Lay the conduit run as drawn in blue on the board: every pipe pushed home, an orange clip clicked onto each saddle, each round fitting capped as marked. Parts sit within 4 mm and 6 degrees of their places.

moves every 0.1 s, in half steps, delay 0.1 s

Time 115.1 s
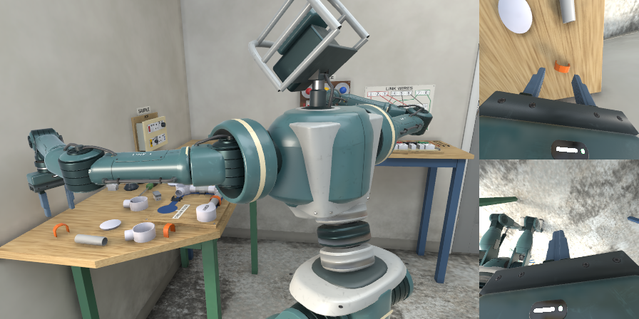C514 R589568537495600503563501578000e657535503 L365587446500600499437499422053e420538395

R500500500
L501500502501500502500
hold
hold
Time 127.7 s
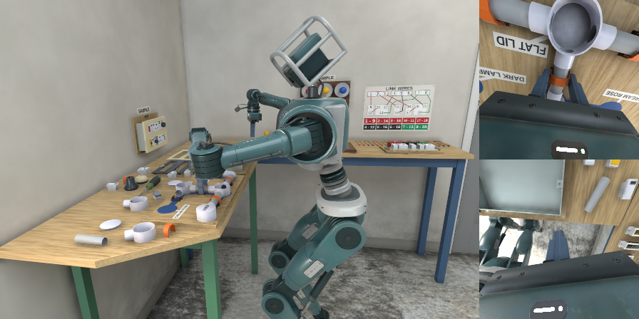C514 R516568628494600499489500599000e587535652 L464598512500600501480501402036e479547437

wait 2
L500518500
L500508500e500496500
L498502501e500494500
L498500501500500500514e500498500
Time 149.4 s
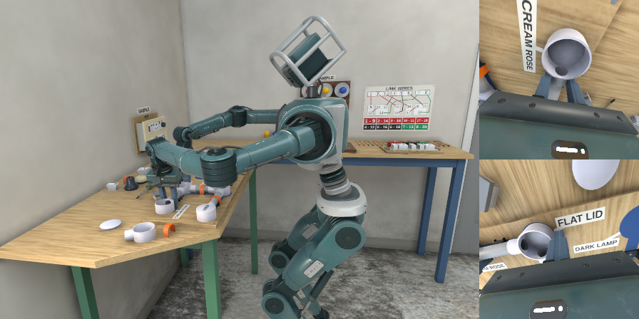C514 R446598524499600500518500598000e498534578 L438598486504597523402500521029e489547419

R499500503 L496502482
L498502492
hold
hold
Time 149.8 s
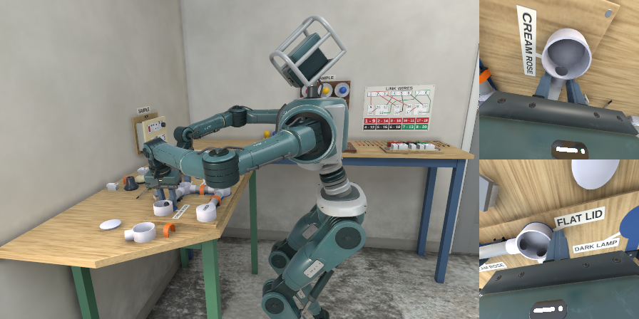C514 R446598525499600500518500598000e498534578 L437598483504597523402499520029e490547417

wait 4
L501502502
L503502505
R501500497 L503502510
R500500496 L503502514
L503502516
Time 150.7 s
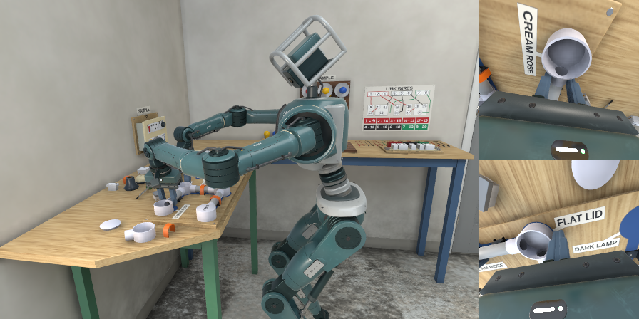C514 R446598524499600500518500598000e498534578 L438598484504597523402500520029e489547418

R498500492 L503502521
R497500486 L505502524
L505500524
hold
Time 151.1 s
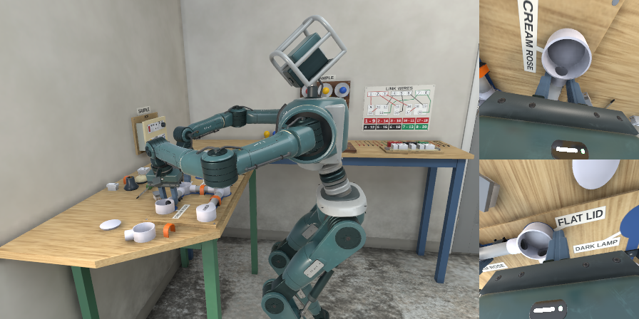C514 R445598524500600501519499598000e498534577 L438598486504598521402500520029e488547419

hold
R497502475 L504500527
R496502469 L505500529
R498502463 L505500533
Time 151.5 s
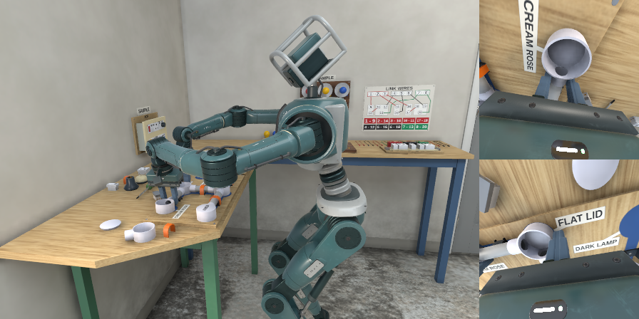C514 R445598524500600502519498598000e498534575 L438598486504598520402500520029e488547420

R499502471 L503500525
R500502473 L503500519
hold
hold
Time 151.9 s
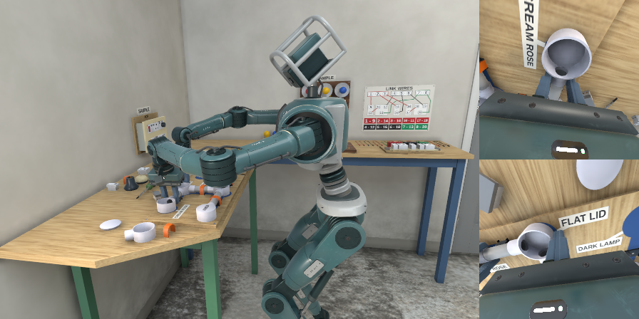C514 R445598523500600502519498598000e498534574 L439598488504598521402500520029e488547420

R502502481 L503500525
R504502485 L504500531
R502502481 L507500537
R500502473 L508500539
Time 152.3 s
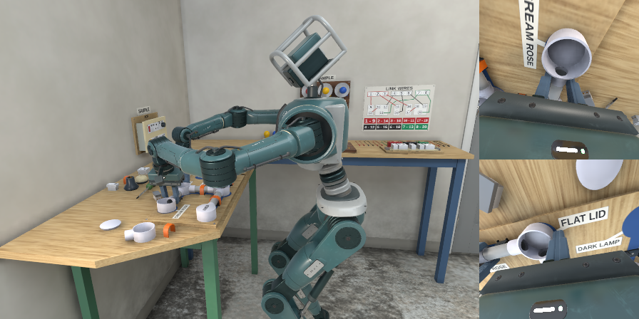C514 R445598523499600502519498598000e498534575 L439598489504598521402500519029e487547421

R499500465 L509500540506504499500
R499500462 L510500544
R499502462
hold
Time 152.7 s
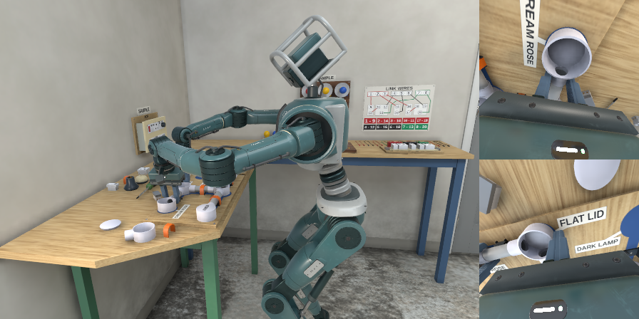C514 R445598523500600504519497598000e498534574 L439598489504598519402500519029e487547421

L509500545
R499502462
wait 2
R501502475 L506500530
R503502488 L503500516
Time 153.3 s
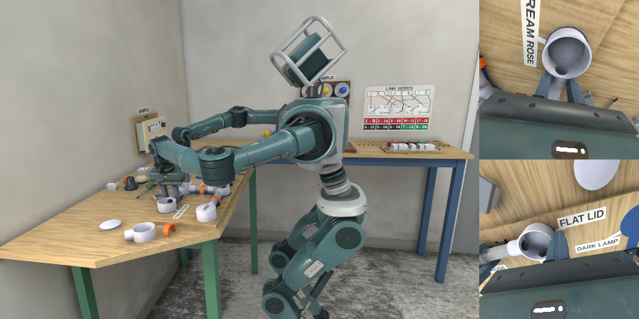C514 R445598523500600504519496598000e498534574 L439598489504598519402500519029e487547421

R505502496 L503500510
R505500502 L501500506
R502500504
L502502504504500500513
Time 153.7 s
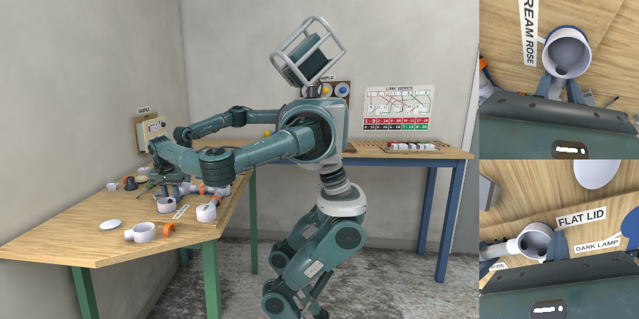C514 R446598524499600500518500598000e498534578 L439598489504597522402500521029e487547421

R499502503
R500502504 L500502500
R502500504
hold
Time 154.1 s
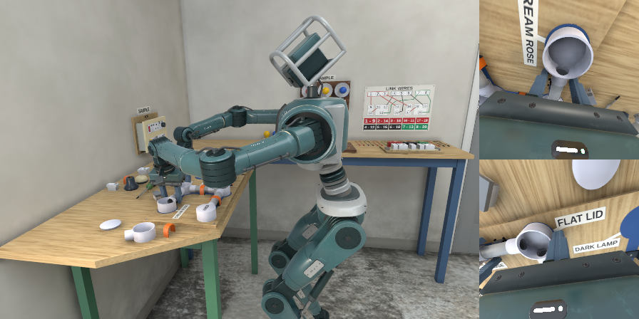C514 R446598525499600500518500598000e498534579 L439598490504597523402500520042e488547420

hold
hold
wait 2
R500484500 L500486500
R500466500 L500470500
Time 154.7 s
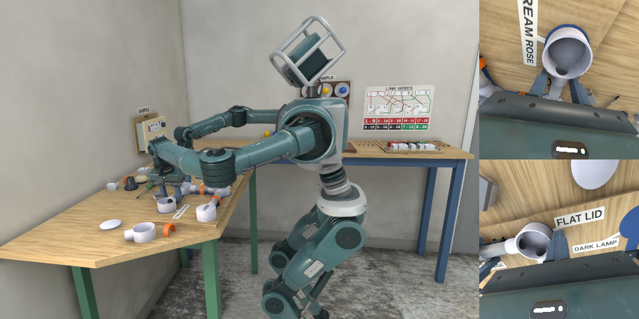C514 R446598525499600500518500598000e498533579 L439598490504597524402500520042e488547420

R502450504 L502454499
R509444513 L501448493498494501500
R527448542500496500500 L505456464496470500500
R548456570501494502500e520460595 L508470434491446500511
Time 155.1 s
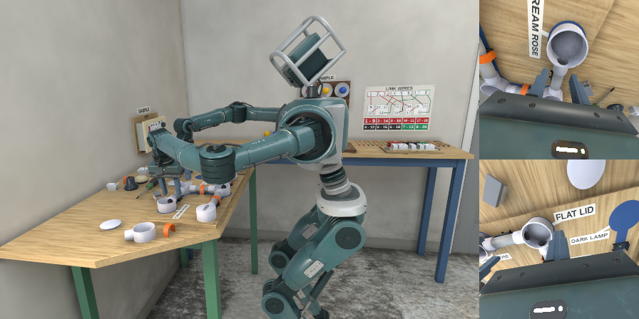C514 R447587527499600500518500598000e499527585 L439588488503597523401499516042e489543418

R560468586501492502500e529466610 L512486416488434499500
R564478591500492500500e538476610 L513496413488428497500
R564484594500492500500e545486605 L512502412487426495500
R564486595500492500500e554486601 L514506411488426495500
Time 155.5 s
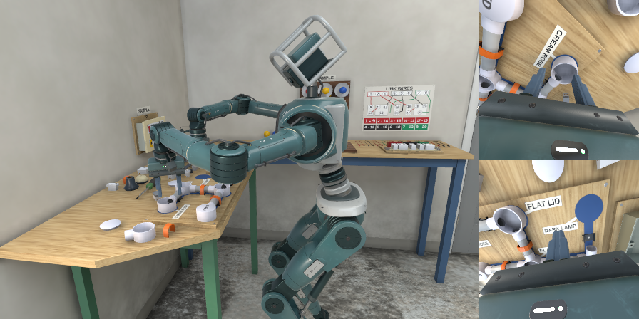C514 R460581545498600500512501599000e507521609 L442586470495599514406500467053e498540407

R564486594500492500500 L516506410490428494500
R564486594502492499500 L517506412489428492500
R564486594502492499500 L515506417491432491500
R564486595500492500500 L516506423493436490500
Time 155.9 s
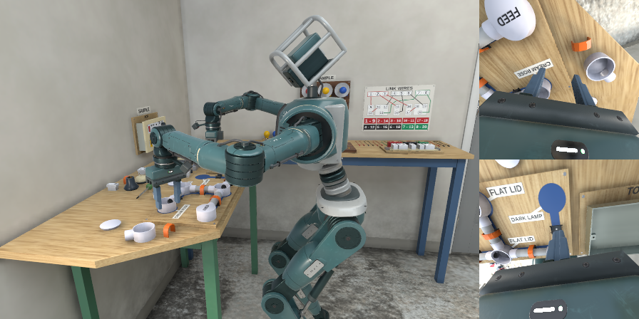C514 R473578565497600500507500600000e521520628 L445587451495600503436499423053e507540400

R566486595500492500500 L512502443496452493500
R565486593500492500500e595502567 L507500465497472495500
R564486594502492499500 L504502485498486496500
R564486595502492499500
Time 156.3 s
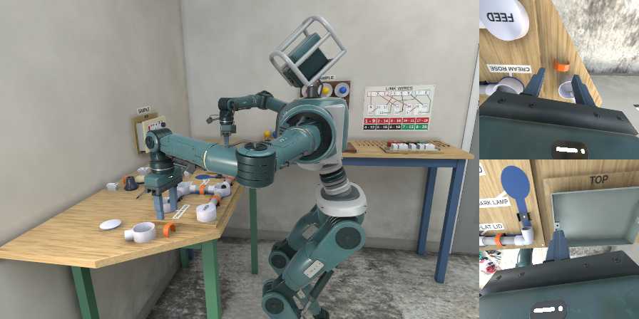C514 R487574585496600499501501600000e542521644 L447587440499600500463500407053e510539398

R564486594500492500500 L500500500
R564486594500492500500
R564486594500492500500
R564486594500494500500
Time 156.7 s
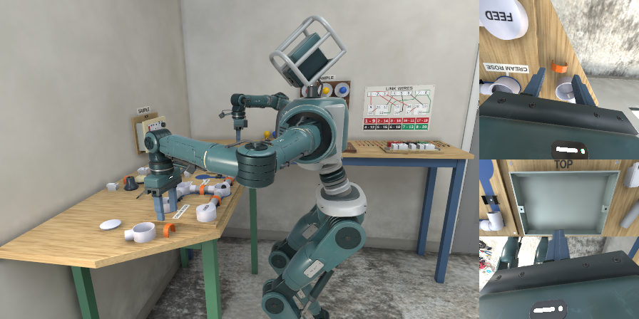C514 R501571605495600499495500600000e565527652 L447588440500600500464500407053e510539398

R562486590500494500500
R558486583502492499500
R541490562503494501500
R526494540
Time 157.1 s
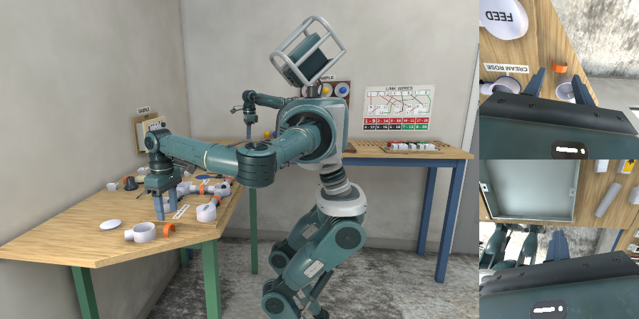C514 R513568624494600499490500599000e584534653 L447587440500600500464500407053e510539398

R511498519
R504498507
hold
R500500500
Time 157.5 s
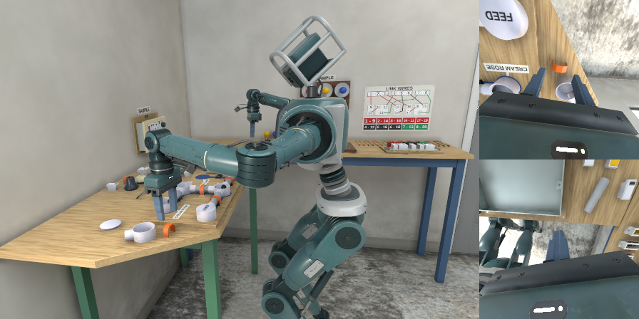C514 R516567628494600500489500599000e587535652 L447588440500600500464500407053e510539398

hold
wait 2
L500514500
L500530500
L500548500500498500500
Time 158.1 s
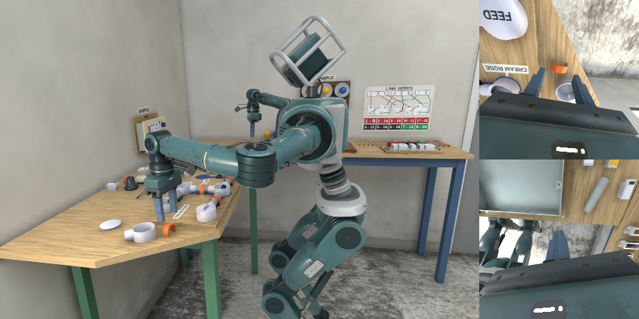C514 R516567628494600500489500599000e586535652 L447591440500600500464500407053e510540398

L500558500
L500550500
L500532500
L500516500
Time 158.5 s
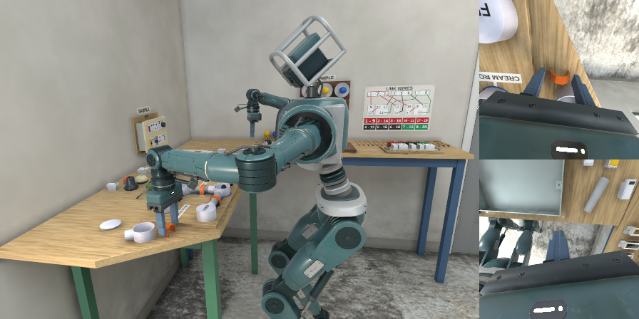C514 R516567628494600500489500599000e586535652 L447601440500600500464500407053e510542398

hold
hold
L500500500500500500460
L500500500500500500460
L500500500500500500460
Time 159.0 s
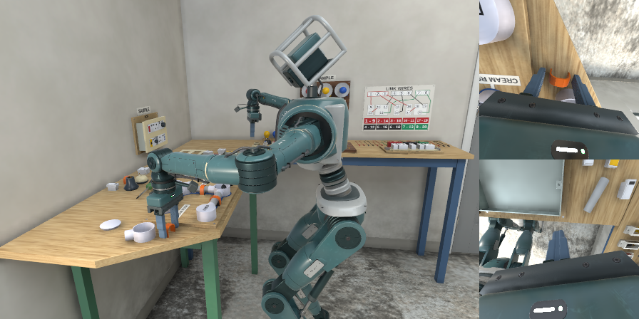C514 R516567628494600500489500599000e586535652 L447601440500600500464500407048e510542398

L500500500500500500460
L500500500500500500490
L500500500500500500490
L500500500500500500490
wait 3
L500482500
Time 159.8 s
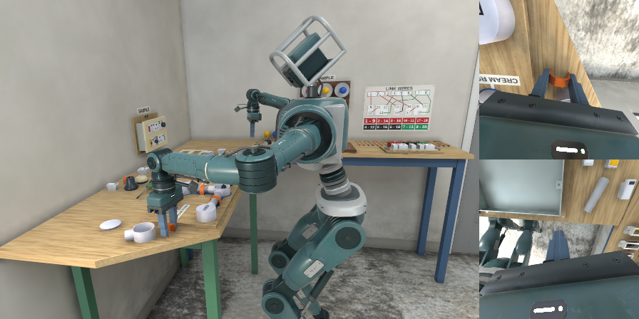C514 R516567628494600500489500599000e586535652 L447601440500600500464500407036e510542398

L499460503500502500500
L499436516500512500500
L495422536500524500500e478482513
L491436564500544500500e461482526
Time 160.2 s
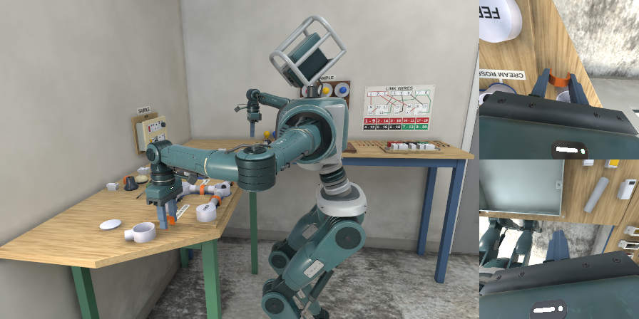C514 R516567628494600500489500599000e586535652 L447591443499600500459500409036e508540399

L488460588500564500500
L487482602499574498500
L487492606500576500500
L487498606500576500500
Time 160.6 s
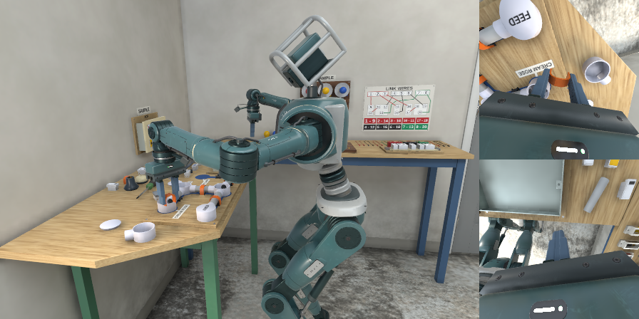C514 R516567628494600500489499599000e586535652 L444583462500600500422500438036e496539410

L487500605500574500500
L487502606500574500500
L488506604501574502500
L488522590501566502500
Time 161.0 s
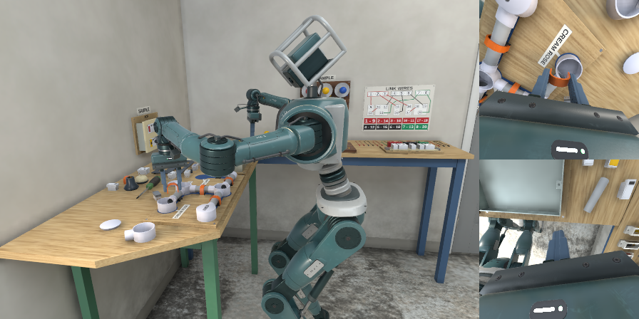C514 R515567628494600500489499599000e586535652 L442583485500600499401500489036e484539425

L490536571500552500500
L495540540502528499500
L499534512503510501500
L501520497
